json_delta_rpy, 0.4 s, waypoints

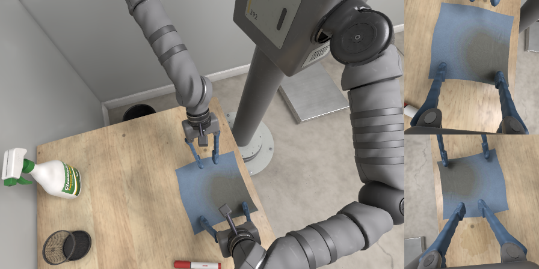R 438 219 910, 11 48 -87, 97 -23 0, 33. L 478 384 868, -12 -48 -87, -97 24 0, 124. Camera 559 390 1583, -21 -35 -91, -85 52 0

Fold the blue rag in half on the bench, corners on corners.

{"right": {"position": {"x": 0.5, "y": 1.9, "z": -0.4}, "rotation": {"roll": 0.1, "pitch": -0.1, "yaw": 0.0}}, "left": {"position": {"x": -0.2, "y": 0.5, "z": 27.2}, "rotation": {"roll": 0.3, "pitch": 0.0, "yaw": 0.5}, "grip": 0.58}}
